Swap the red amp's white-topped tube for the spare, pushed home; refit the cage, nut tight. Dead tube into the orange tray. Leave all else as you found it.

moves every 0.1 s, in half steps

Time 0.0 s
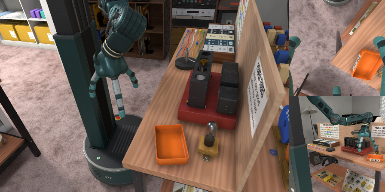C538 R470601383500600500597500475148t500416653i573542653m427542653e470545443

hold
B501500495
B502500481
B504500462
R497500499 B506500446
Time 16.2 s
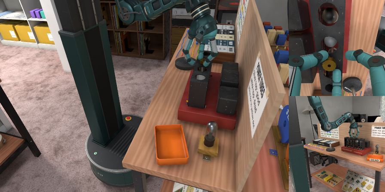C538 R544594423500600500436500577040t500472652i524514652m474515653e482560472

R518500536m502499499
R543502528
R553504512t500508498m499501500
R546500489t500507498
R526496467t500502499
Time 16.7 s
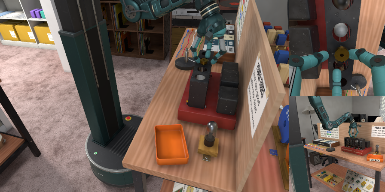C538 R552595426499600500436499577043t500473652i530518654m476514652e487558472

R502496450t500499500
R482500451i491495498
R466502468i492496498
R469502500i498499500
R486500529
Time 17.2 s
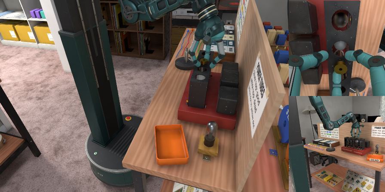C538 R548594419500600501436500577042t500472652i524514652m471517653e485558469

R497500535m506497499
hold
R502500504m501499500
hold
hold
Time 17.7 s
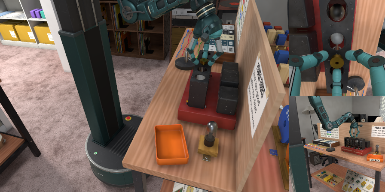C538 R548594423500600500436500577039t500472652i524514652m476514652e485559471

hold
hold
hold
R498500501
R500500500
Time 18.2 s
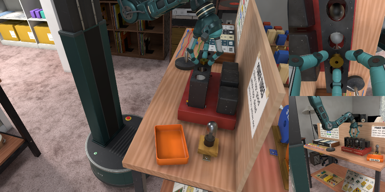C538 R548594423500600500436500577039t500472652i524514652m476514652e485559471

hold
hold
R486500518
R477500531
R501500529
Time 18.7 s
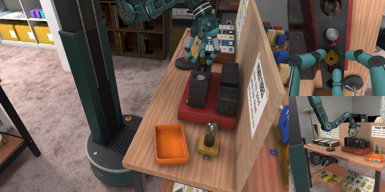C538 R546594426501600500436501577044t500465654i524514653m476514652e482560473

R529502517t500505499
R540502496t500508499
R536500473
R516498456t500501500
R497498448t500499500
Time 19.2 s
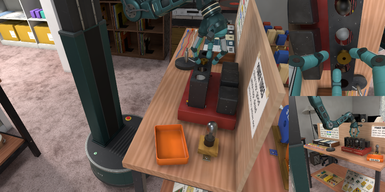C538 R552594423500600500436499577044t500473653i530517654m476514652e488557470

R475500459i492495498
R459502480
R456500511i499499499
R456500533
R475500544i501500500m508496498
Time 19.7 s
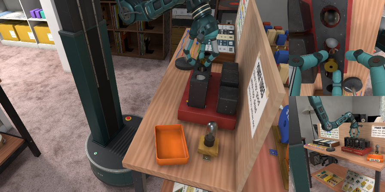C538 R543594423500600500436500577040t500472653i524514652m474515653e482560471

R503500543500500500500m503498499
R531502531
R552504524t500506498
R550502502t500509498
R538498477
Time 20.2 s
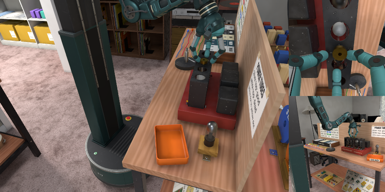C538 R552594427499600501436499577041t500472652i527516653m476514652e486559472

R513498458t500501500
R493498445t500499500
R475500454i490494498
R461502479i495497499
R457500512i499499500
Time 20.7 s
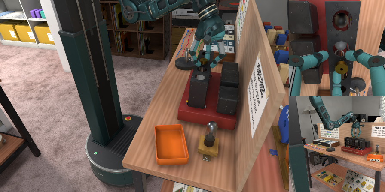C538 R548594419501600501436500577043t500472652i523514652m470518653e486558469

R457500535m505497499
R477500543m507496499
R503500543
R531502531t500501500m501500500
R550506524t500506499
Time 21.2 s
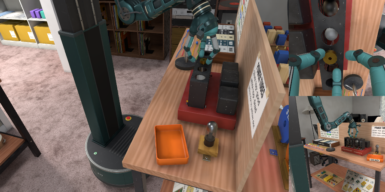C538 R547594427501600500436500577042t500467653i524514652m477514652e482560473

R547504501t500509498
R535498476t500504499
R512496456t500501500
R494498447t500499500
R475502459i492495497
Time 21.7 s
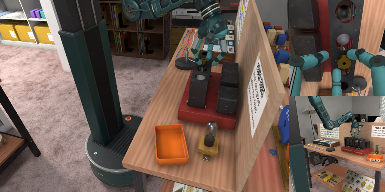C538 R551594420500600501436500577040t500473652i526515653m476514652e488557469

R464502482t500499500i496498499
R478500515i499500500
R494500537
R502500530m505497499
Rm501499499
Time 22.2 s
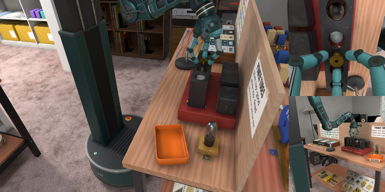C538 R548594424500600500436500577039t500472652i524514652m476514652e485559471

hold
Rm499500500
hold
hold
R498498501500502500500t500505500i495497500m504498500
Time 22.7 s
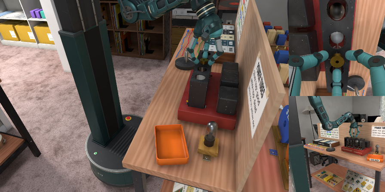C538 R548594423500600500436500577039t500472652i524514652m476514652e485559471

Rt500510500i491495500m509495500
Rt500502499i496498499m503498499
R502500499500498500500t500506498i491495496m509495497
R501500502500500500500t500510496i487492493m512493494
Rt500507498i492495496m508496497
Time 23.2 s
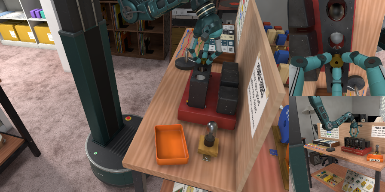C538 R548594423500600500437500577022t500480651i517510651m484510651e485559471

Rt500506498i491495496m508496497
R500500500500498500500t500508497i489494495m509495496
R500498500t500507497i490494495
Ri490494496
R501496502
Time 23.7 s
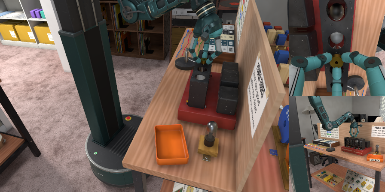C538 R548594423500600500436500577022t500480651i517510651m484510651e485559471

R501496502
hold
R500498500t500508497i488493494m510494495
Rt500507497i490494495m509495496
hold
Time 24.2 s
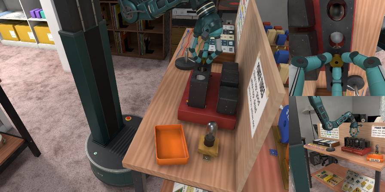C538 R548593423500600500436500577022t500480651i517510652m483510651e485559471

hold
hold
R500500500
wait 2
R499486498
R494474496
R470478488500508500500
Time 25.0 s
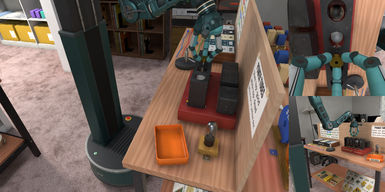C538 R547591423500600500436500577022t500480651i517510652m483510651e485558470

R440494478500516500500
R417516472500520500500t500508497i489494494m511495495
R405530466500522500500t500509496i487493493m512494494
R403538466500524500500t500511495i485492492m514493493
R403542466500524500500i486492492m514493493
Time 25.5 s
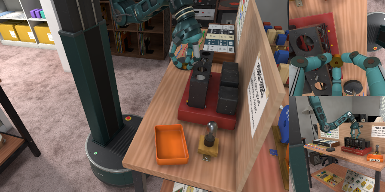C538 R527595415501600501451500587022t500481651i516509651m483510651e474562473

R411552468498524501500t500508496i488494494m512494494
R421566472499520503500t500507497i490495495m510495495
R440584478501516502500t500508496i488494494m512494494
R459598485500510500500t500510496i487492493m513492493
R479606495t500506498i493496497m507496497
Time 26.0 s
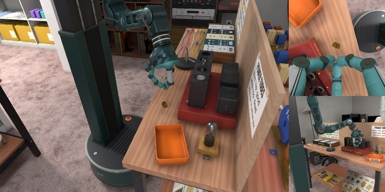C538 R509614409501600501466499594002t500489648i507504646m493504646e465564479

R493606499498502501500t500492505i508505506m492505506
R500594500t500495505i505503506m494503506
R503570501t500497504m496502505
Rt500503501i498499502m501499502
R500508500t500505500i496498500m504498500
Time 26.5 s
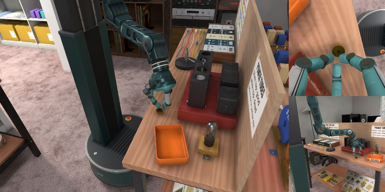C538 R508634409500600501466499594011t500486653i511506653m488507653e465564478

Rt500505500i495497500m505497500
Rt500505500i495497500m505497500
R500500500t500503500i498499500m502499500
R500492500t500493500i507504500m494504500
R500480500t500487500i512507499m489507499
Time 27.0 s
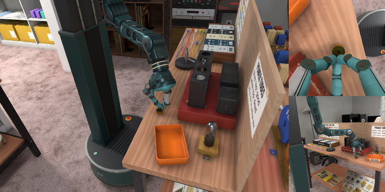C538 R508634409500600500466500594004t500489653i508505653m491505653e465564479

R500464500t500483500i516509500m485509500
R500456500t500482500i517510500m484509500
R500450500t500482500i517510500m483510500
R500448500t500482500i517510500m483510500
R500448500t500483500i516509500m484510500
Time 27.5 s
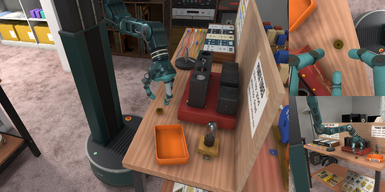C538 R508622409500600500466500594059t500461653i533519653m468519653e464564480

R501450502t500484500i515509500m485509500
R501450502
R503448501
R504448500
R507450501
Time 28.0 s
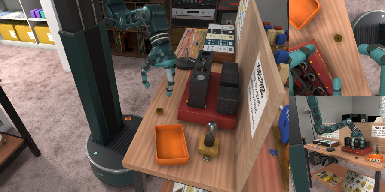C538 R508609409500600500466500594092t500445653i547527653m453527653e465564479

R513452503500502500500
R520454504
R526456507500504500500
R531460509
R537466511501504502500
